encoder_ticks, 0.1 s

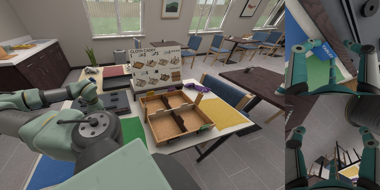R joints -3 126 5 120 -83 88 91, 334 -406 241, 0 0 -100, 0 100 0, 142, tips 0 -82 147, 71 41 147, -71 41 147. L joints 88 143 -101 136 -132 92 42, 43 548 39, 3 12 -99, 27 96 12, 67, tips 0 41 146, 36 -21 147, -36 -20 146. Torso joints 348. Base. Head 58 40. Camera 66 72 542, 41 65 -64, 85 -53 0
2015,3485,2104,3408,1107,3051,3089,142,0,-82,147,71,41,147,-71,41,147,3044,3672,895,3596,544,3099,2527,67,0,41,146,36,-21,147,-36,-20,146,348,0,0,2048,2708,2503

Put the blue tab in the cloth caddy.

2015,3485,2104,3408,1107,3051,3089,142,0,-82,147,71,41,147,-71,41,147,3033,3674,922,3599,561,3109,2520,52,0,41,146,30,-20,146,-30,-20,146,348,0,0,2048,2707,2503
